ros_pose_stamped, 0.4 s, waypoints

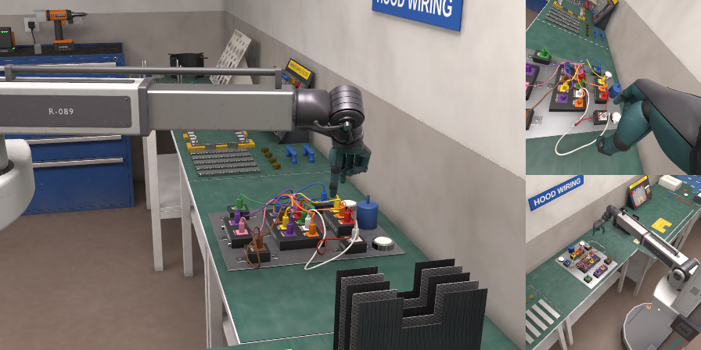R 797 15 191, -9 5 -99, 49 87 0, 43, tips 15 5 122, 15 90 122, 6 36 87, -9 32 79, -18 32 70. Base. Camera 429 -1294 678, 14 93 -33, 99 -15 0
pose: {position: {x: 0.7973, y: 0.0150, z: 0.1911}, orientation: {x: -0.253, y: -0.966, z: -0.015, w: 0.048}}
gripper: {position: 0.0430}
thumb: {thumb_x: 0.0150, thumb_y: 0.0051, thumb_z: 0.1222}
index: {index_x: 0.0153, index_y: 0.0898, index_z: 0.1221}
middle: {middle_x: 0.0061, middle_y: 0.0363, middle_z: 0.0866}
ring: {ring_x: -0.0088, ring_y: 0.0316, ring_z: 0.0788}
little: {little_x: -0.0182, little_y: 0.0320, little_z: 0.0704}
base: {forward: 0.0000, left: 0.0000, turn_left: 0.000}

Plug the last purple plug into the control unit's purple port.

pose: {position: {x: 0.7994, y: 0.0116, z: 0.1825}, orientation: {x: -0.265, y: -0.963, z: -0.011, w: 0.049}}
thumb: {thumb_x: 0.0148, thumb_y: 0.0058, thumb_z: 0.1221}
index: {index_x: 0.0153, index_y: 0.0892, index_z: 0.1221}
middle: {middle_x: 0.0061, middle_y: 0.0369, middle_z: 0.0872}
ring: {ring_x: -0.0087, ring_y: 0.0313, ring_z: 0.0776}
little: {little_x: -0.0181, little_y: 0.0321, little_z: 0.0707}
base: {forward: 0.0000, left: -0.0001, turn_left: 0.000}
